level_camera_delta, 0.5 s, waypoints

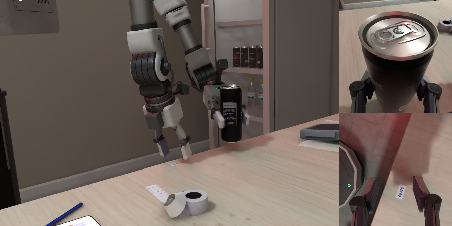R -4 285 871, 20 95 25, 83 -3 -56, 50. L 143 227 915, 21 38 -90, -97 0 -23, 50. Camera 311, -1 21 98, 100 6 0

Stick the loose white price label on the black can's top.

R490501498499524497500 L500500500500500500492
